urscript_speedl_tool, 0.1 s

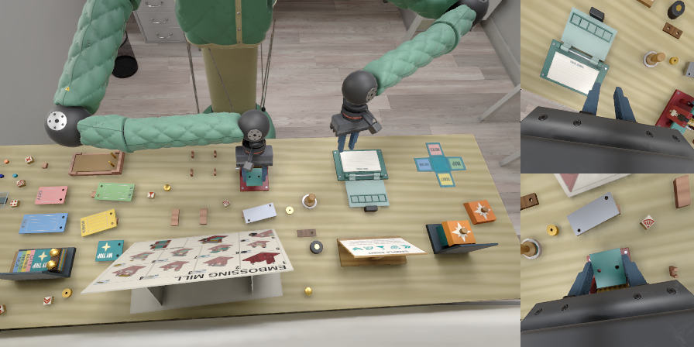R 11 851 381, 2 95 -32, -100 1 -5, 51. L 300 770 457, 9 95 -29, -96 1 -26, 25. Base. Camera 1722, 3 91 42, 100 -4 0

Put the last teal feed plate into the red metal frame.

speedl(in_tool([-0.004, -0.003, 0.008, 0.00, 0.00, 0.00]), a=5) # right
rq_move(162) # right
speedl(in_tool([0.000, 0.000, 0.000, 0.00, 0.00, 0.00]), a=5) # left
rq_move(196) # left
set_base([0.000, 0.000, 0.00])
